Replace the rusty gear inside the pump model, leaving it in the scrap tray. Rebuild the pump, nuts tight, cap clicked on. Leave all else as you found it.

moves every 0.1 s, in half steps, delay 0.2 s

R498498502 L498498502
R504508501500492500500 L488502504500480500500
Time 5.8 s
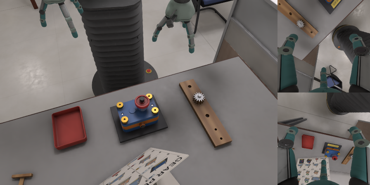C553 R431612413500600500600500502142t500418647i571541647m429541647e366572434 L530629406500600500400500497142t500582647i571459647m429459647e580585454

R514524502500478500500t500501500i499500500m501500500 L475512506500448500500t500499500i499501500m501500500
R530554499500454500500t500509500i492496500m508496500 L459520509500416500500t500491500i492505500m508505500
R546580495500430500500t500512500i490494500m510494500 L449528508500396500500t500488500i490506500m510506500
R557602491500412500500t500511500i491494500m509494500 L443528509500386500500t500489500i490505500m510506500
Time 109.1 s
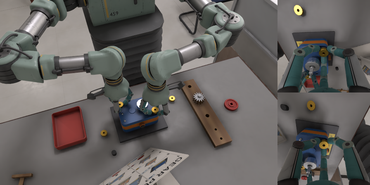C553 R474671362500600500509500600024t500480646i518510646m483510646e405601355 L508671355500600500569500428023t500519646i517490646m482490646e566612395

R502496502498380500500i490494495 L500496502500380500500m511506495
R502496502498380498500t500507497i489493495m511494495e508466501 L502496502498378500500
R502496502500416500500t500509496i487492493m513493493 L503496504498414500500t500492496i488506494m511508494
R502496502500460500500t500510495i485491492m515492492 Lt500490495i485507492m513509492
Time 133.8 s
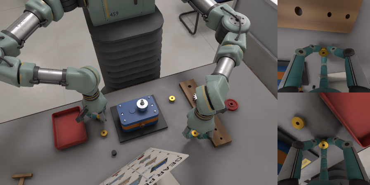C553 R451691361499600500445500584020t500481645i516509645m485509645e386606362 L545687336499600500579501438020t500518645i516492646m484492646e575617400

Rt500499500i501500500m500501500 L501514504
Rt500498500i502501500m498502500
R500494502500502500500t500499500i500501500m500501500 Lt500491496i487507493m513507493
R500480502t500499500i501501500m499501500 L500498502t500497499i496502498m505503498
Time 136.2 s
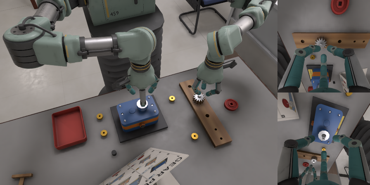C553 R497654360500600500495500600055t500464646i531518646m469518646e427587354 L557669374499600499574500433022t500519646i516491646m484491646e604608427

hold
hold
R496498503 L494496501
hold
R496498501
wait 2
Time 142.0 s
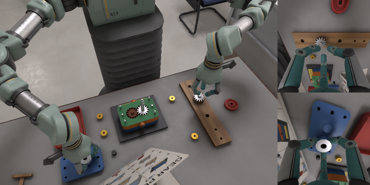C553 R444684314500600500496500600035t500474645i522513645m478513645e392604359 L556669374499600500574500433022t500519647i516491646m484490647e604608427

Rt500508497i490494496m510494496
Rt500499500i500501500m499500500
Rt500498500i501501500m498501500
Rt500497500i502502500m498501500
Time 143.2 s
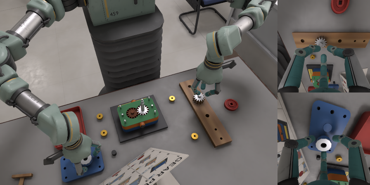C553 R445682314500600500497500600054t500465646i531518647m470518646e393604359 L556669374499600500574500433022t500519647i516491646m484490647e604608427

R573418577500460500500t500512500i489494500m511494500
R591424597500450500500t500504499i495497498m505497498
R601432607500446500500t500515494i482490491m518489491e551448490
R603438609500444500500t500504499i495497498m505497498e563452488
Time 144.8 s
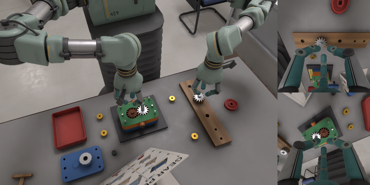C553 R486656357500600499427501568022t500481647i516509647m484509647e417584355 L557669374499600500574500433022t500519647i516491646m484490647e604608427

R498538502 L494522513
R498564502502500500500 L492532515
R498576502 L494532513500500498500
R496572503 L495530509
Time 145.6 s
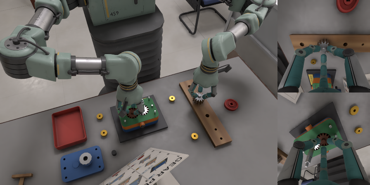C553 R486673357500600500427500568022t500481647i516509647m484509647e418595354 L556678376500600500574500433022t500519647i516491646m484490647e604613427

Rt500505500i495497500 Lt500495500i496502500m504503500
Rt500505500i496497500m501500499 Lt500497498i497502498m504502498
R498500500t500503498i496498498m506497497 Lt500494497i493504496m507505496
Rt500506496i492495495m511494494
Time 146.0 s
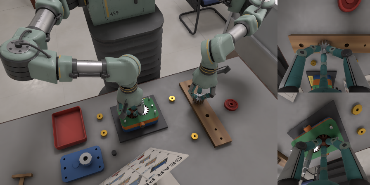C553 R486675357501600500427500568014t500485647i513507647m486508648e418597353 L555679377500600499574500432018t500517647i515491647m485491647e604614428

Rt500508496i490494494m512493495
Rt500509496i490493494m510494495 L498498502t500495498i494504497m506503497
Rt500509496i489493494m510494495 Lm507504497
Rt500510496m511493494 Lt500494497i493505496m508504496
R498496502t500511495i487492493m512493493 L498496502t500493497i492506496m508505496
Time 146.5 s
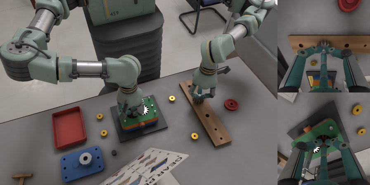C553 R486676357501600500427500568009t500487646i511506646m490506646e418598353 L555680376500600500574500432010t500513645i511493645m489494645e604615428

R498484502i487491492m513492492 L498482502t500492496i491506495m509505495
R498470502t500512494i486490491m514491491 L498466502i490506494m510506494
R498454502t500513493i485490490m515491490 L498456500t500491495i489507493m511506493
R498448502t500514493i484489490m516490490 L498456502t500490495i488508493m512507493
R498448502t500515492i483489488m517490489 L498468502t500489494i487508492m513507492
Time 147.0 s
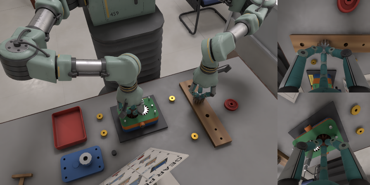C553 R486673357501600500427500568008t500487646i511506646m490506646e418596354 L556677376500600500574500433009t500513645i511494645m489494645e604613428

R498458502t500516492i482488488m518489488 Lt500488494i486509491m514508491
R498474502t500516491i481488487m519489487 Li485509491m515509491
R498488502t500517490i480487486m520488486 Lt500487493i484510490m516509490
Lt500486493i484510489m517510489
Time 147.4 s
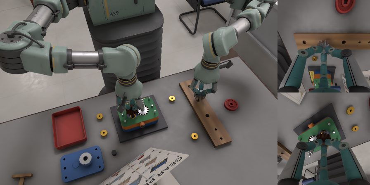C553 R486665357501600500427500568008t500487646i510506646m490506646e417591354 L556672377500600500574500432009t500513645i510494645m490494645e604610428

Lt500485492i483511488m518510488
hold
R498492502 L496492503
R498480502 L490480500
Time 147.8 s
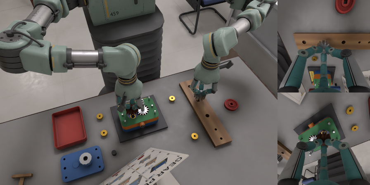C553 R486665357501600500427500568008t500487646i510506646m490506645e417590354 L556672376500600500574500432008t500513645i510494645m490494645e604610427

R492464501 L479466497
R465452498 L454452489500498500500
R430452493 L426442482
R393462487 L398432472500496500500
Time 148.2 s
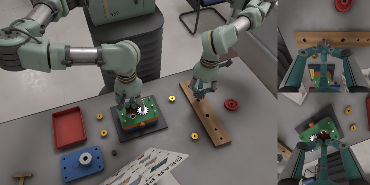C553 R486661357501600500427500568008t500487646i510506646m490506645e416589355 L554669376500600499574500433008t500513645i510494645m490494645e604609426

R368478485 L381424467
R355500483m520487486 L371422466500496500500
R356520485500500502500 L371424466500496500500
R360534484 L371428466500496500500
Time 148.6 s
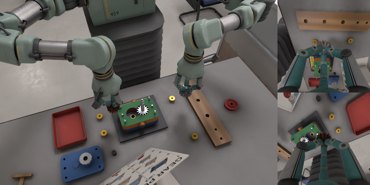C553 R466655354501600500427501568008t500487646i510506646m490506645e399584359 L535657371500600500575500434008t500513645i510494645m490494645e594603414

R366540487 L371436466500496500500
R376542488 L367454465500496500500
R389542490 L364476463500496500500
R407536491e439522546 L373510466498496500500
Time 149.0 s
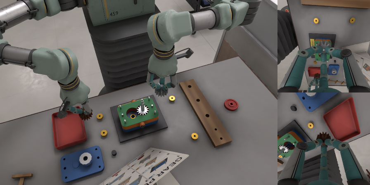C553 R440662351501600501427500568008t500487646i510506646m490506645e376589368 L511645364501600500577500436008t500513645i510494645m490494645e575595399

R426530492e454512538 L392542473498496502500
R451522496e472508525 L430572483
R467514499498500502500e482510515 L468586493
R486506500i481486486 L494584501
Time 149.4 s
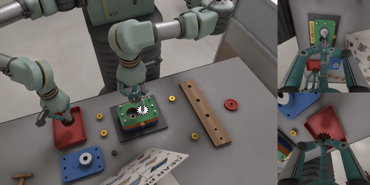C553 R423670349501600501427500568008t500487646i510506646m490506645e362593378 L488649358501600500579500438008t500513645i510494645m490494645e552595389

L503570504t500485491i482511487m517511488
R500496502 L503550504
L501536504
hold
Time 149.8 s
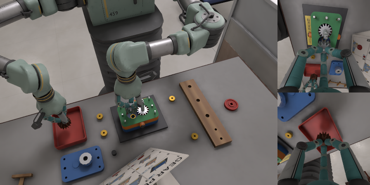C553 R420672349500600500427500568008t500487646i511505646m491506645e360595380 L486664357500600500579500438008t500513645i510494645m490494645e549606388

Rm519486486 L501504504
hold
hold
hold
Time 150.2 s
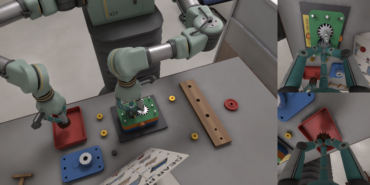C553 R420672349500600500427500568008t500487646i511505646m490506645e359595381 L485668357500600500579500438008t500513645i510494645m490494645e549610388

hold
R505496503 L505496503
R507494503
hold
R503494504
hold
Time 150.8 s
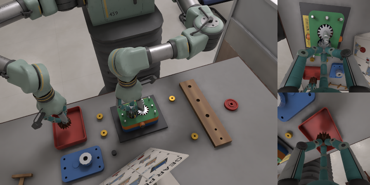C553 R420672349500600500427500568008t500487646i511505646m490505645e360595380 L486668357500600500579500438008t500513645i510494645m490494645e549610388

hold
R500498502
R500502502 L503498504500504500500
R502506502 L503502504
R503508504 L502506502500504500500
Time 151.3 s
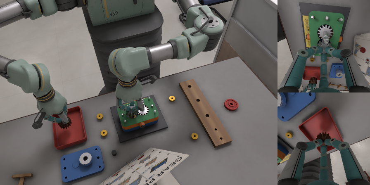C553 R420672349500600500427500568008t500487646i511505646m490505645e360595380 L486668357500600500579500438008t500513645i510494645m490494645e549610389

R501508504 L502508502
R501508504 L503508504i483512487
R501508504 L501508504
R503508504 L501508504
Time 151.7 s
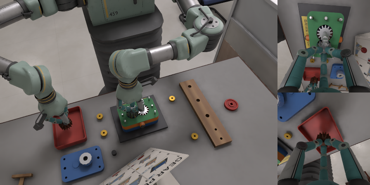C553 R420674349500600500427500568008t500487646i511505646m490505645e360596380 L486670357500600500577500437008t500513645i510494645m490494645e549611389

R500508502 L500508502
R500508502 L502508502
R500508502 L500508502
R503508504 L501508504
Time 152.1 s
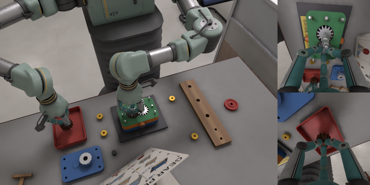C553 R420677349500600500427500568008t500487646i511505646m490505645e360597379 L486672357500600500577500437008t500513645i510495644m490494645e549612389

R503508504t501518490i482486486m520486485 L501510504
R501508504 L503510504
R500506502 L503508504
Rt501517490m519486485
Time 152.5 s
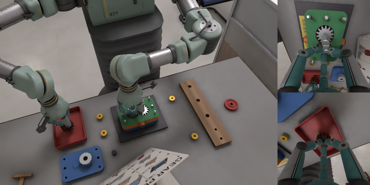C553 R420679349500600500427500568008t500487646i511505646m490505645e361598379 L486674357500600500577500436008t500513645i510495644m490494645e549614389

Rt501517490
Rt501517490
Rt501518491
Rt501518490
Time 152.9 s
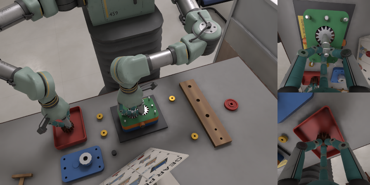C553 R420680349500600500427500568008t500487646i511505646m490505645e361598379 L486676357500600500577500437008t500513645i510495644m490494645e549615389

R501498504t501511495i488492493m512491492 L500498502t500490495i489507493m511507493
Rt500502499i498499499m502499499 Lt500498499i498501499m502501499
Rt500499500i501501500m499501500 Lt500501500i501500500m499499500
Rt500498500i502501500m498501500 Lt500502500i502499500m498499500
Rt500497500i503501500m497501500 Lt500502500
Rt500497500
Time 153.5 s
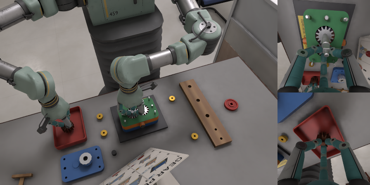C553 R420680349500600500427500568011t500485647i512506646m489506646e361598379 L486676357500600500577500437011t500515646i512494645m488493645e549615389

R502492502t500494500i506503500m495503500 L503492504t500507500i505497500m494497500
R502476502t500484500i514509500m488508501 L503476504t500512501i509495501m491495501
R509456494500504500500t500480500i518512500m483510501 L502452502i509495501m491495501e497480496
R522442474500518500500t500486500i513509500 L500422502t500505501i506496502e497454494
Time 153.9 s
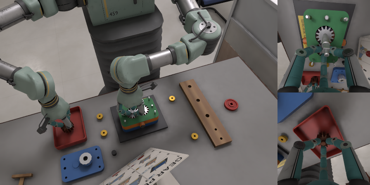C553 R420680349500600500427500568020t500480646i516508646m485508646e361598379 L486675357500600500577500437019t500519645i515492645m485492645e549615389

R542442447500536500500t500494500m491505500 L511404506500502500500m497498501e510438498
R565456414500558500500 L541398516500508500500e535430506
R579474398498568500500 L577414526500514500500i501499500e570444521
R580492396498570500500 L611442537500522500500
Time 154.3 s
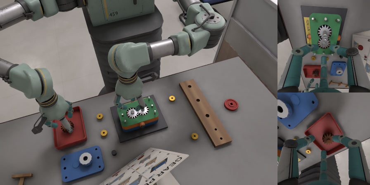C553 R425671342500600500438500578055t500464647i531518646m470517647e364595377 L487662357500600500577500436036t500527647i522488647m478488646e550607388

R572502407498564500500 L631468544500526500500
R558508424500554500500 L640486548500528500500
R547508440498542498500 L636496549500528500500
R533508456498530498500 L625504546502526500500
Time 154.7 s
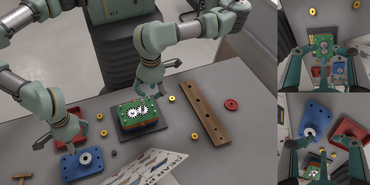C553 R439670323500600500476500597056t500464647i531518646m469518647e381594364 L508652363500600499567500426036t500527647i523487647m478487647e567599395

R522506472498520500500 L610508541502522498500
R510502488498510500500 L592508532502518498500
R504498497 L575508524500516498500
L556506519500512500500
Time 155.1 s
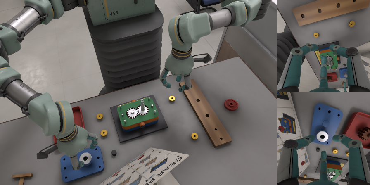C553 R445672315500600500495500600056t500464647i531518646m469518647e391597360 L530653371500600499555500416037t500527647i523487647m478487647e587597408

L537504514500508500500
R500498502500500500500
hold
L500498502
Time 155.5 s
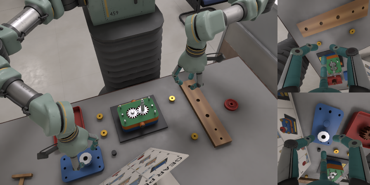C553 R445672315500600499495501600056t500464647i531518646m469518647e392597359 L540654374500600500548500412037t500527647i523487647m478487647e596597416

hold
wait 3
R498496502 L498498502
hold
hold
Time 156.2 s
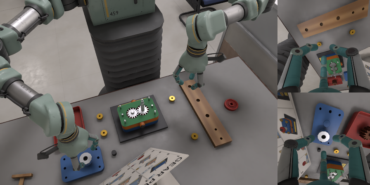C553 R445672315500600500495500600056t500464647i531518646m469518647e392597359 L540654374500600500548500412037t500527647i523487647m478487647e596597417

hold
R498518502
R498538502500502500500
R498552502
R500548500
